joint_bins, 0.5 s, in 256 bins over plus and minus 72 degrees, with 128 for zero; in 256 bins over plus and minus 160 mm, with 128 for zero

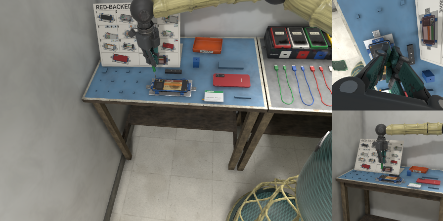R joints 93 23 87 79 93 89 51, 863 -17 962, 0 -1 -100, 8 -100 1, 6. Torso joints 632. Base. Camera 271 425 1585, 46 -37 -81, -72 -69 -9

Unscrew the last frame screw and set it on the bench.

130 128 126 128 130 127 226 0 128 128 128 128
